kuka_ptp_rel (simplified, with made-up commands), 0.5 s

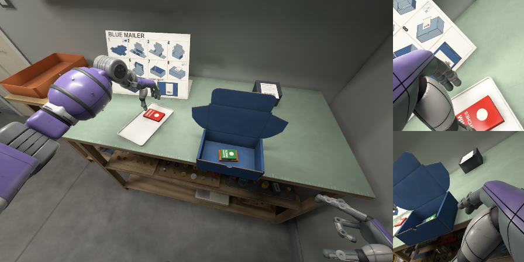R joints -29 37 31 118 129 -46 -16, 286 -266 101, 13 93 -35, 99 -14 0, 96, tips 15 -12 123, 24 106 124, 6 107 125, -10 40 66. L joints 70 45 -34 77 56 -63 0, 623 320 93, -1 -1 -100, -97 24 1, 69, tips 15 -5 125, 21 -89 125, 4 -89 125, -13 -90 122. Torso joints 439. Base. Head 13 50. Camera 158 17 518, 63 14 -77, 22 -98 0

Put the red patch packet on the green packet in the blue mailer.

L: PTP_REL {A1 -1.17, A2 -1.96, A3 -0.45, A4 -4.27, A5 -1.25, A6 3.42, A7 -1.00}
L: GRIP(69.2)
